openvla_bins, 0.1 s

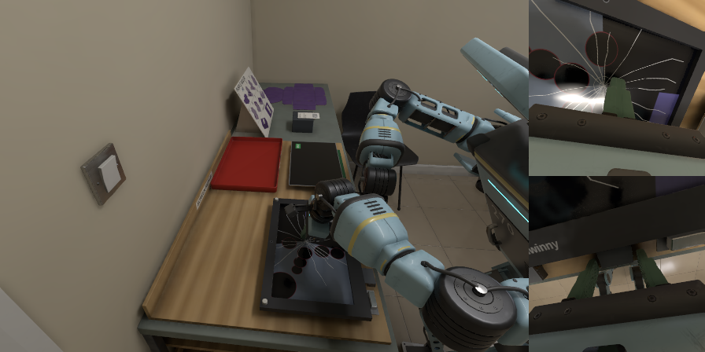R 300 182 825, 2 81 58, 11 -58 81, 58. L 119 170 795, -21 61 76, 11 -76 64, 0. Base. Camera 656, -2 -82 -57

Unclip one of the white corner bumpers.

128 128 128 128 128 128 134 128 128 128 128 128 128 0 128 128 128
